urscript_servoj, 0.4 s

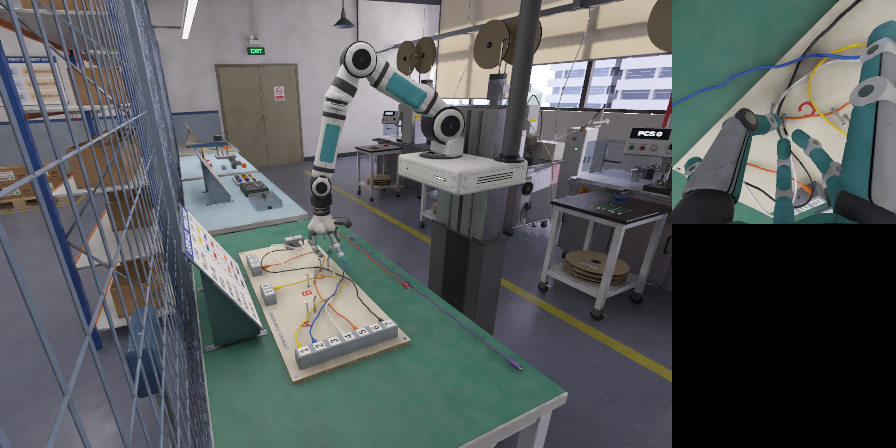R joints 14 49 117 2 14 -10, 476 -103 892, 0 1 -100, 100 -10 0, 20, tips 0 -18 147, 113 -37 129, 11 14 146, -11 15 146, -111 -36 131. Torso joints 856. Base. Camera 883 987 1443, -36 -86 -36, -92 40 -4
servoj([0.2482, 0.8485, 2.0464, 0.0264, 0.2463, -0.1740])
rq_move(222)
set_thumb([0.000, -0.018, 0.147])
set_index([0.113, -0.037, 0.129])
set_middle([0.011, 0.014, 0.146])
set_ring([-0.011, 0.015, 0.146])
set_little([-0.111, -0.036, 0.131])
set_torso([0.856])
set_base([0.000, 0.000, 0.0000])

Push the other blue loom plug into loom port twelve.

servoj([0.4838, 0.8444, 2.0716, 0.0244, 0.2269, -0.4164])
set_middle([0.011, 0.015, 0.146])
set_little([-0.113, -0.037, 0.129])
set_base([0.000, 0.000, 0.0003])
